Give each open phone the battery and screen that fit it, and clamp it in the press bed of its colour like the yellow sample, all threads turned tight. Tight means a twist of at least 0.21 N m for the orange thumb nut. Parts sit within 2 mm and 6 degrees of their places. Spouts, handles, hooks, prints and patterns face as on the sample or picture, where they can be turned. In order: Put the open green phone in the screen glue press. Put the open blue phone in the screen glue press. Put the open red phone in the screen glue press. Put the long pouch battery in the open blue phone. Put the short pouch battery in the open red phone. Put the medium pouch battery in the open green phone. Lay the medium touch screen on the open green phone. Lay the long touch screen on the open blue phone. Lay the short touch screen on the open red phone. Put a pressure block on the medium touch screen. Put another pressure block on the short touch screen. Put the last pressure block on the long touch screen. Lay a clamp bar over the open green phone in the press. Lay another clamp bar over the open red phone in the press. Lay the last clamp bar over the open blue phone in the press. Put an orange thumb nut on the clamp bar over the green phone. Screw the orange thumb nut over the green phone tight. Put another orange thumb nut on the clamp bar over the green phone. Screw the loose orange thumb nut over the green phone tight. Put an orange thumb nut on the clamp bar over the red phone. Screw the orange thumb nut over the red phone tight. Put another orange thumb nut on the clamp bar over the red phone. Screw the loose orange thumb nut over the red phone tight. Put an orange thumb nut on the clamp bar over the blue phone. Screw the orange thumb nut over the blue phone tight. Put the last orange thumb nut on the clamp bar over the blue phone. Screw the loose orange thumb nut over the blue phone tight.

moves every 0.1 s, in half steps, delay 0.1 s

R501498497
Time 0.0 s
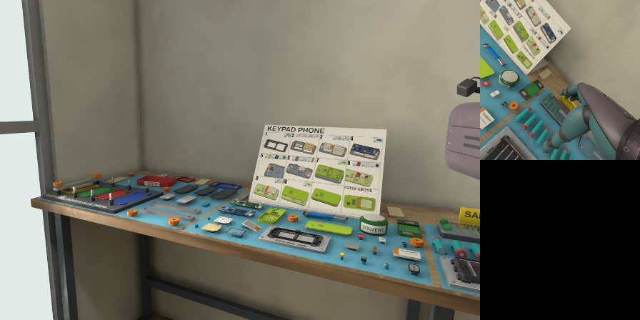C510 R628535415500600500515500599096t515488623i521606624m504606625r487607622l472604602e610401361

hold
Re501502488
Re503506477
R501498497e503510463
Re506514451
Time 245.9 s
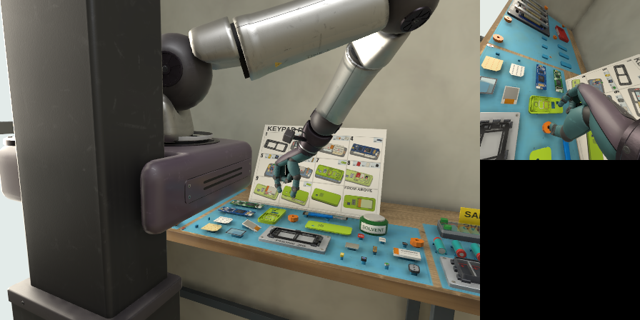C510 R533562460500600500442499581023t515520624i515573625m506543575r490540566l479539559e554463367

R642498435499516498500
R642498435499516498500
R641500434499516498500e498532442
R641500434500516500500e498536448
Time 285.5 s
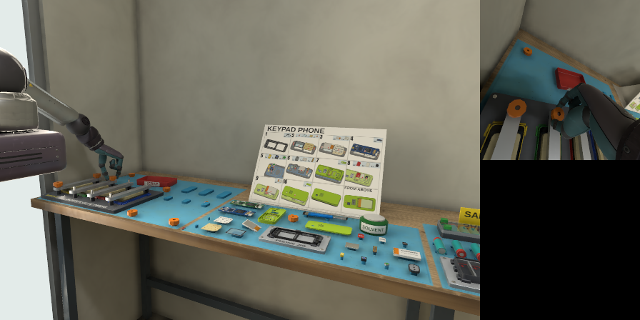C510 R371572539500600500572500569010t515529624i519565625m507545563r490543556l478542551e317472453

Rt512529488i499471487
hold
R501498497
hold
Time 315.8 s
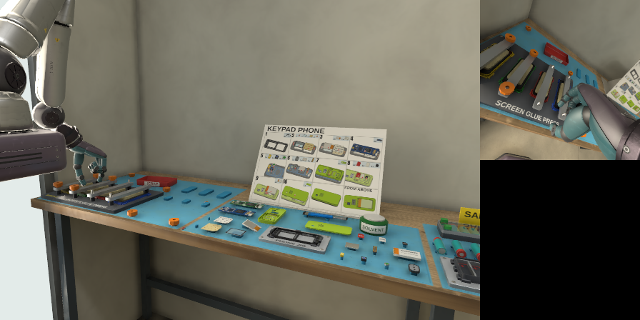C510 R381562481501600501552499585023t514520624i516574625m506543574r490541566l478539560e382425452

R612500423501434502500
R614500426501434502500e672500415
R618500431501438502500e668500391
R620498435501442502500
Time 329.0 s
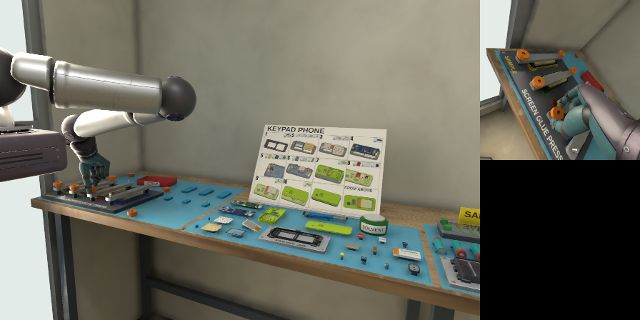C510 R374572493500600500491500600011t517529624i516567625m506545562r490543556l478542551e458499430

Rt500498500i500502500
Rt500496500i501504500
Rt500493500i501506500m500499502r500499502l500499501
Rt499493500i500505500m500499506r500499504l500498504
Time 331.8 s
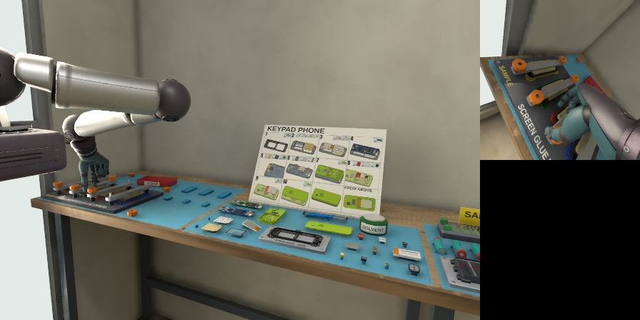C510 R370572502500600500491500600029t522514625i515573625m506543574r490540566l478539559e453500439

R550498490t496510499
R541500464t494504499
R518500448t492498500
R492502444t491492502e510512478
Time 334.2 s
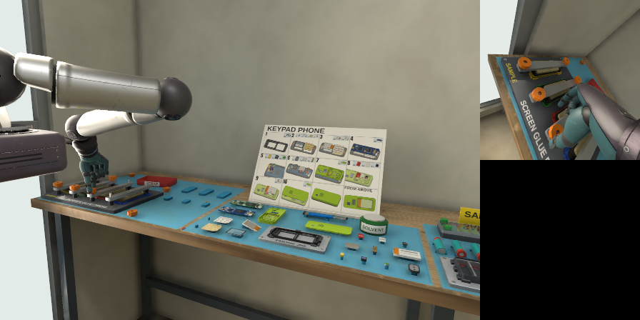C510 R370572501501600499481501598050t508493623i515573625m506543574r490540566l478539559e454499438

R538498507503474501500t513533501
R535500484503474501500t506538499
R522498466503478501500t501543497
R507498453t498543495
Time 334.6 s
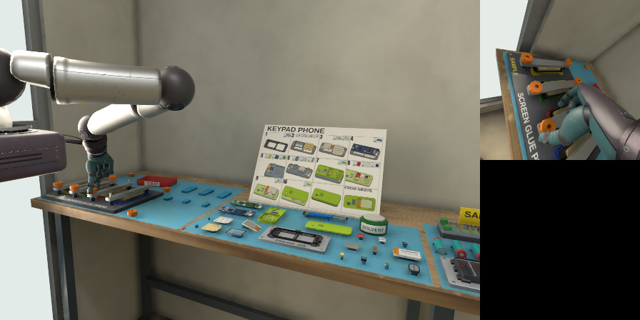C510 R374572500500600499468501595042t529501624i515573625m506543574r490540566l478539559e457493433

R495498454t492539494
R491498465502496499500t493532493
R492498477t493525493
Rt493520494
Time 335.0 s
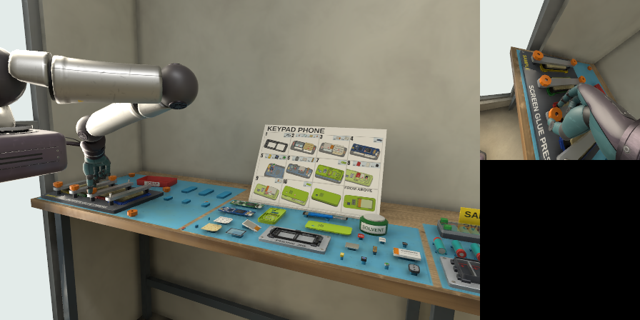C510 R374572493500600500464500593016t522527623i515573625m506543574r490540566l478539559e460492428

Rt494515495
Rt494512497
Rt495510497
Rt495508498
Rt495506498
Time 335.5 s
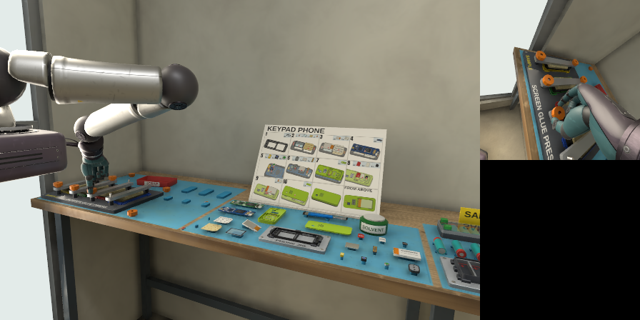C510 R373572492500600500463500593013t516530623i515573625m506543574r490540566l478539559e460493427

Rt495504499
Rt496503499
Rt496501499
Rt496500500
Rt496499500
Rt497498500
Rt502499501i500495500
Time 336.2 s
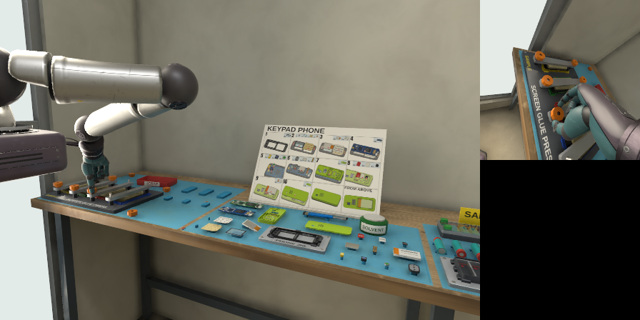C510 R374572493500600500463500593016t512527623i515573625m506543574r490540566l478539559e460493427

R500498500500502500500t504498501
R499498503500504500500i500495500
Rt502499500i500495500
R500500500500506500500i500495500
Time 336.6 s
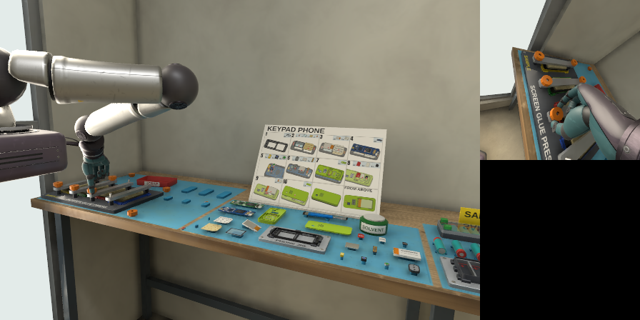C510 R374572493500600500464500593016t514525624i515569625m506543574r490540566l478539559e460493427

R499500498500506500500i500495500
R499500498500510500500i500494500
R499498498502518499500t501509498i501491497m500500499r500500499
R499498498502528499500t502517496i503484494m500500497r500500497l501500497
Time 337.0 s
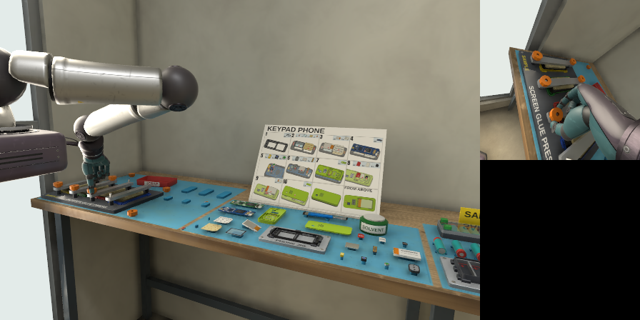C510 R374572493500600500467500594015t515524624i515565626m506543574r490540566l478539559e460494427

R499498498500538500500t502523493i503479491e493554508
R499498498500542500500i503479492m500500497r500500497
R499498498500546500500t503521494i503480493m500500497r500500497l501501498
R501498497502546499500t504512498i502489497m500500497l501501498
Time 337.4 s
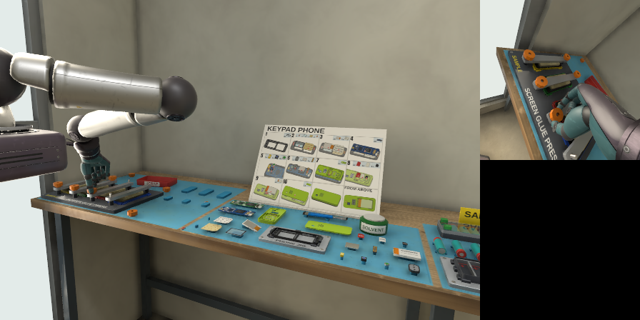C510 R374572493500600500483500599012t513526624i515563625m507544571r490540563l479539556e459501429

R501498497502546499500t506515496i503486495m500500497r500500497l500500498
R501498497500546500500t507518495i503483494m500500497l500500498
R499498498500546500500t507521494i502480493m500500497r500501497l500500498
R499498498500548500500t508524493i502478491m500500497l500501498
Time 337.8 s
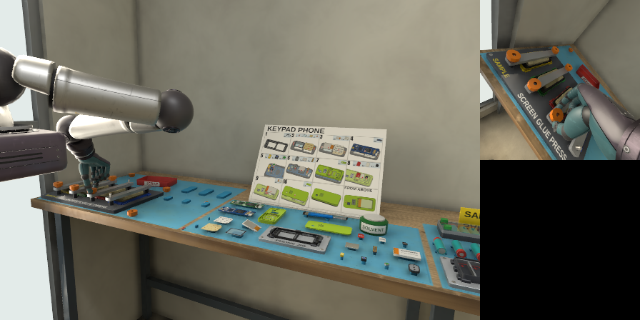C510 R374572493500600500507500600012t511526624i517563625m507544567r490540559l479540554e456507432

R499498498499548498500t509527491i504475490m500500497r500501498l500501498
R501498497499548498500t510528490i505474489m500501498r500501498
R501498497500546500500l500501499e465516544
R501498497502542499500t512528490i505475489m500501499r499501499e469496547
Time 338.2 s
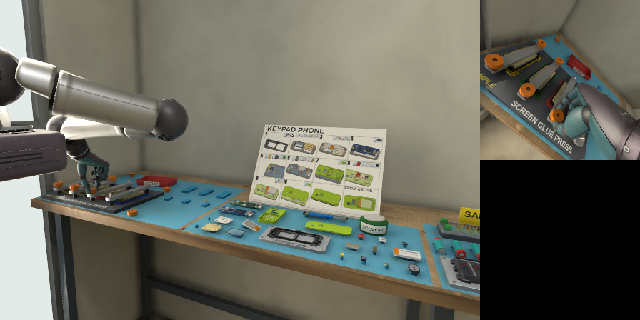C510 R374572494500600500531500595011t510526624i515562625m507544563r490541557l478541551e451513438

R501498497502534499500
R501498497502526499500e479482536
R501498497500520500500
R501498497500518500500t514528490r500501500e485486524
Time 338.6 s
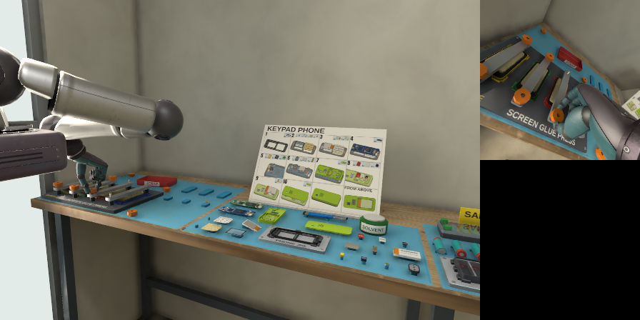C510 R374572494500600500549500587012t509527623i515562625m507545562r490542556l478542551e447512444

R501498497500518500500
R499498498499518498500e485490524
R499498498500516500500
R499498498500516500500e485490520
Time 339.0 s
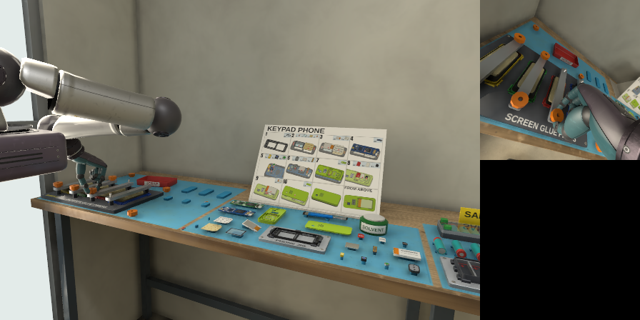C510 R374572493500600500556500583012t510527623i515562625m507545562r490543556l478542551e445511447

R499498498500516500500t515529490i504476490e487490519
R499498498500518500500e486486522
R501498497500518500500
R501498497500518500500t516529489e484492518
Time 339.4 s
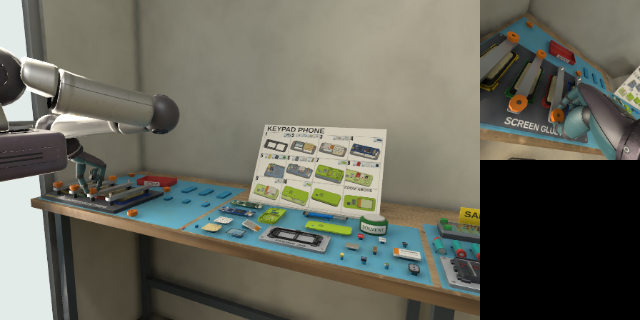C510 R374572494500600500562500578012t510527624i515562625m507545562r490543556l478542551e444509450

R499498498500518500500e485490520
R501498497500500500500e500498500
Rt517529489e504504494
hold
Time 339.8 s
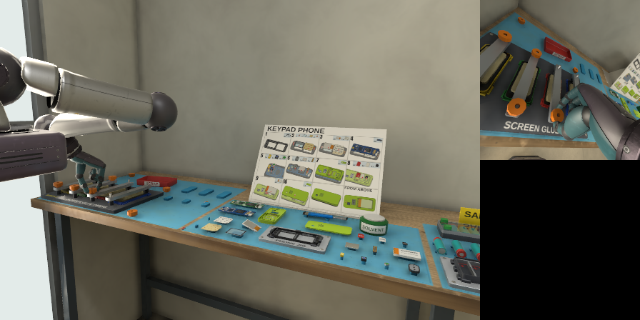C510 R374572493500600500568500573011t510527623i517562625m507545562r490543556l478542551e442507453

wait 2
Rt515528490
Rt509514497i501488496
Rt500499500i500501500e496488506
Rt500498500i500502500
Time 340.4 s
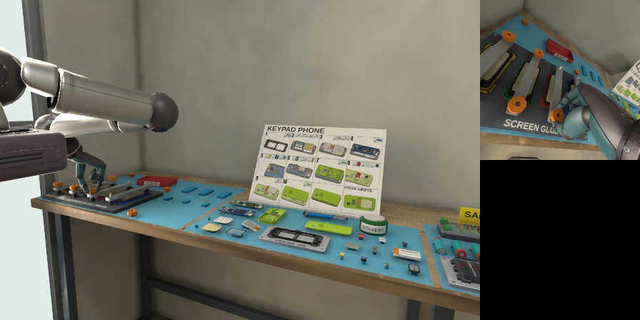C510 R374572493500600500565500576012t511526624i517563625m507545562r490543556l478542551e443508451

Rt501496500i500504500
Rt502493500i499508500m500499503r500499502l500499502
Rt504494500i499509500m500498507r500499504l500499503
Rt503498500i499505500m500499508r500497505l501498506
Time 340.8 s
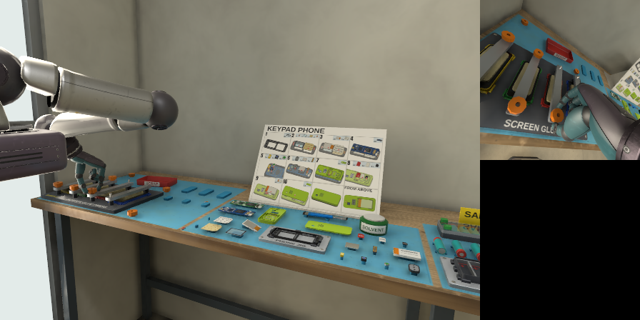C510 R374572493500600500565500576019t511522624i517568625m507545563r490543556l478542551e443507452

Rm499500506r500499506l500499504
Ri499500500m499500505r500500504l500500503e498486505
R499498498r500501503l500500502e495480509
R499492498m500500502r500500502e496470511
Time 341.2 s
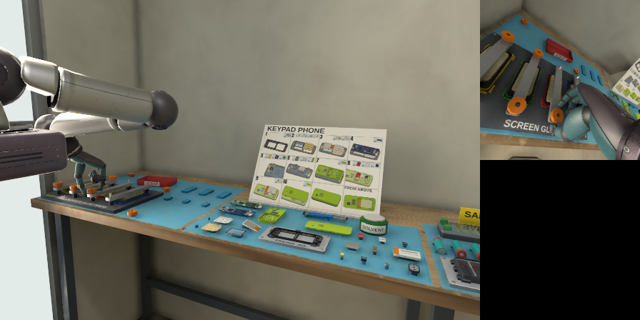C510 R374572493500600500566500575023t514519624i516573625m506543572r490541563l478540557e443506452

R499484498501500502500e501460508
R501468508504500505500r500499501l501500501e502446505
R501450526506502508500e509442500
R502446558509504511500r500500501
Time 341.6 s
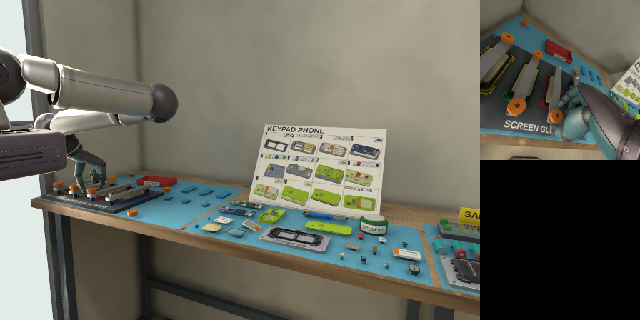C510 R374570494500600501566500575023t514520624i515573625m506543574r490541565l478540558e442501453

R504452591512506512500l500499501
R504468619516508515500e499494503
R503482633517510519500
R504492639520510520500
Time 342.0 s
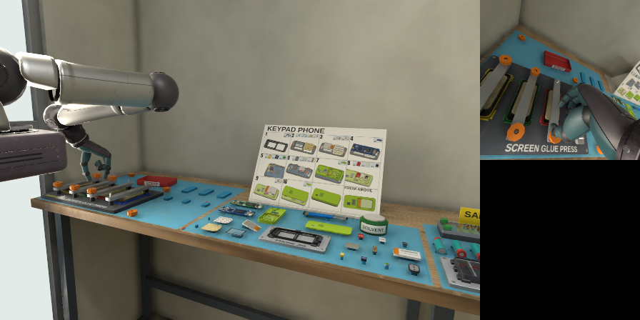C510 R374563505494600506568500574023t514520624i515573625m506543574r490540566l479539560e443495454

R505496641521510521500e484524514
R505498643523512522500e482532515
R505500643523512522500e481538515
R505500641525512522500
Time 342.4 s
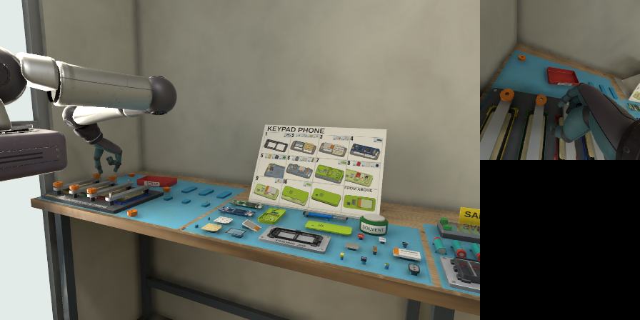C510 R374562527484597516572500570023t514520624i515573625m506543574r490540566l478539560e441498456

R505500641525512522500
R505500641524512520500
R505500641524512518500e450532536
R503500642520512515500e441528540
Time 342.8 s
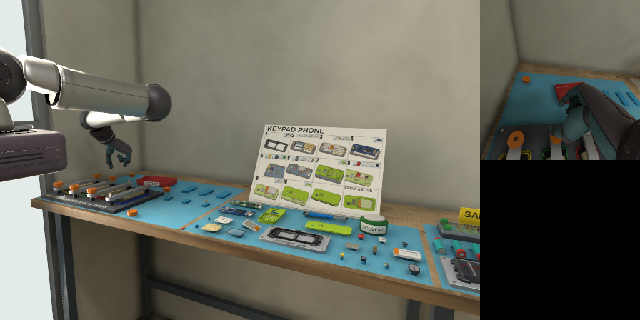C510 R374562550474592529576500565023t514520624i515573625m506543574r490540566l478539560e436502459

R503502642519512513500e430528545
R502508640516512510500e416524551
R502520635512510508500e404522555
R502532616509508505500e405524547
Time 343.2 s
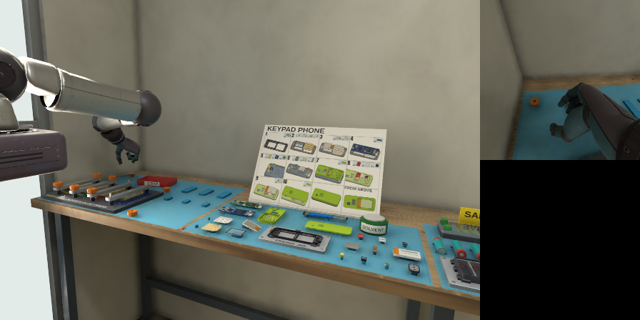C510 R375562572470587539580500561023t514520624i515573625m506543574r490540566l478539560e426506466

R501542585505506502500
R502542552
R501536526
R501526508
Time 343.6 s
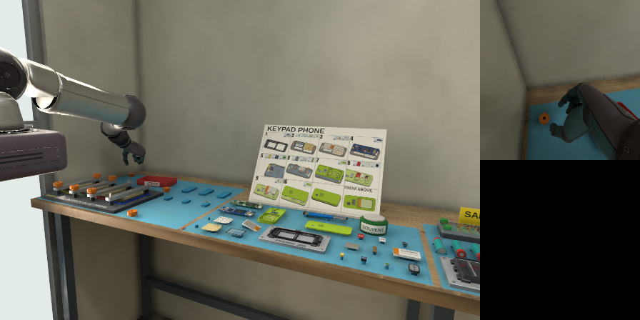C510 R375568588469585543582500558023t514520624i515573625m506543574r490540566l478539560e414509473

hold
hold
hold
hold
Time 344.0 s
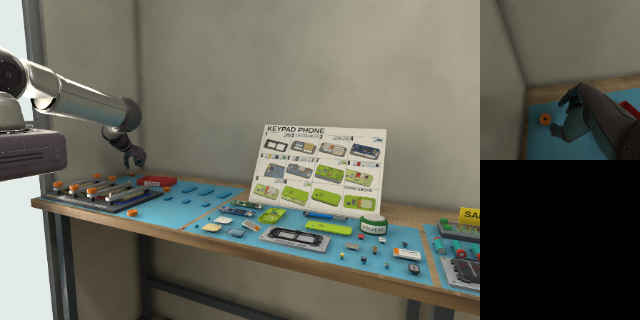C510 R375571590470585543582500557023t514520624i515573625m506543574r490540566l478539560e411511473

hold
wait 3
R494502505
R486508513
R474526525
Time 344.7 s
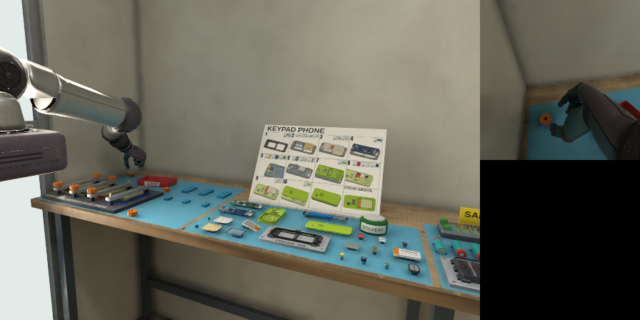C510 R374572590470585544582500557023t514520624i515573625m506543574r490540566l478539560e411511473

R470542531
R474552525
R484550514
R495536504
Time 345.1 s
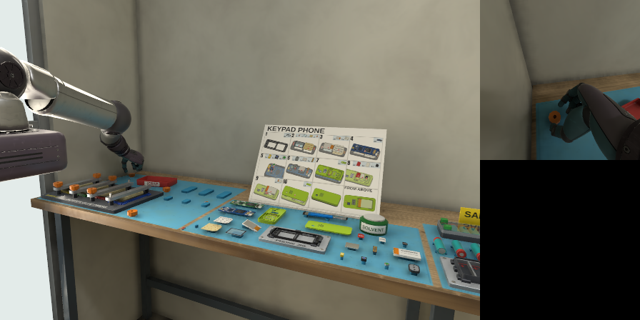C510 R370578594470585543582500557023t514520624i515573625m506543574r490540566l478539560e402513476

R500524500
R501514497
hold
hold
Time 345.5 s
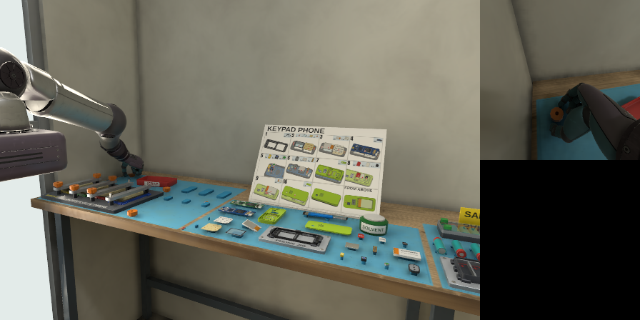C510 R370582595470585543582500557023t514520624i515573625m506543574r490540566l478539560e398515476

R501498497t501501501
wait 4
Rt500506500i500495500
hold
Rt500506500i500495500
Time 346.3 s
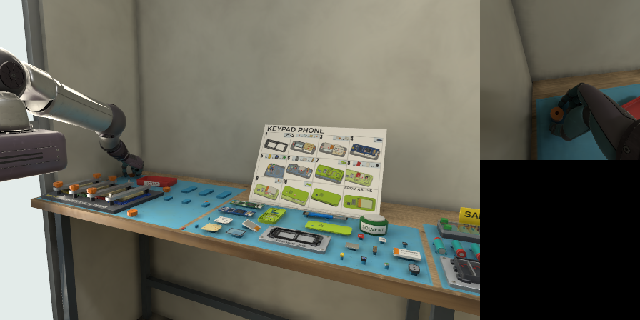C510 R370582595470585543582500557021t516521625i515573625m506543574r490540566l478539560e398515476

Rt499506500i500495500
Rt499506500i500495500
Rt499506499i500495500
Rt499507498i500494499r500500499l501500499
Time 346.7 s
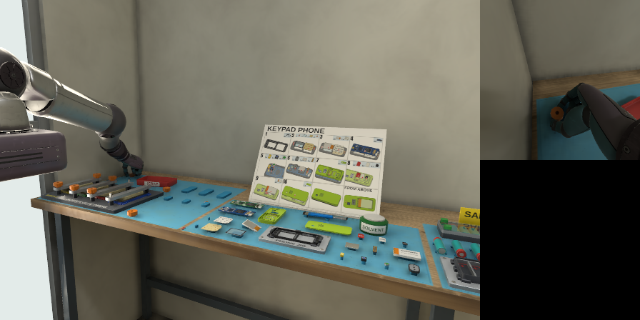C510 R370582595470585543582500557013t516527625i515567626m506543574r490540566l478539560e398515476

Rt500512496i502488496m500500497r500500497l501500497
Rt500510497i501490497
Rt500508498i501493498m500500497r500500497l501500497
Rm500500497r500500497l501500497
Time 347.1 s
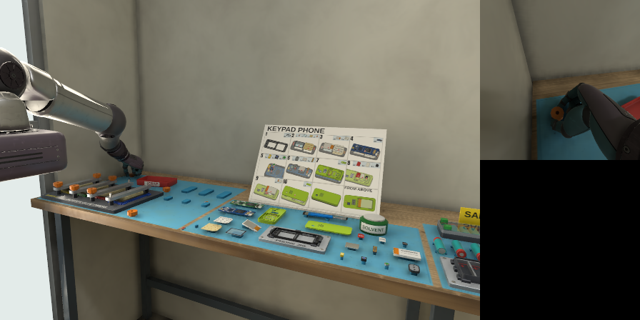C510 R370582595470585543582500557011t516528624i515566625m506543571r490540563l479539557e398515476

Rm500500497
Rm500500497r500500497l500500498
hold
R501494497m500500497r500501497l500501498
R501488497
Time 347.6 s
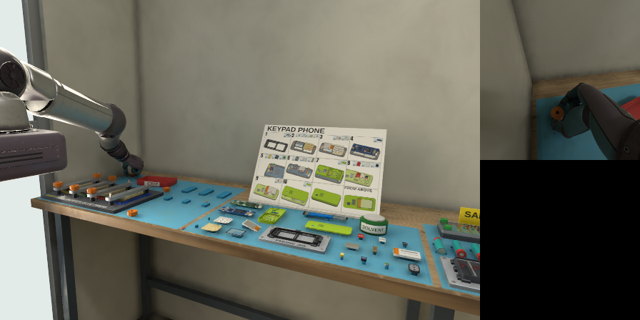C510 R370582595470585543582500557011t516528624i515567625m506543567r490540559l479539554e398515476

R501476497e507500497
R501462497m500501498r499501499l500501499e513492499
R504438494
R507410490500498500500
